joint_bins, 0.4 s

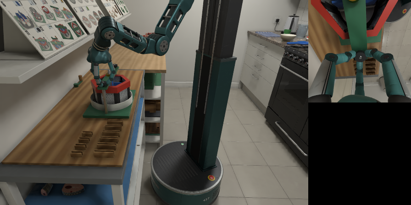R joints -18 32 87 -41 -105 -117, 549 81 191, 1 0 -100, -49 87 -1, 23, tips 0 -20 151, 20 11 152, -15 9 152. Torso joints 786. Base. Camera 670 927 527, -35 -81 -47, -92 40 0

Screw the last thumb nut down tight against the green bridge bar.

128 136 114 122 111 156 14 128 128 128 128 128 128 129 128 128 128 128 128 128
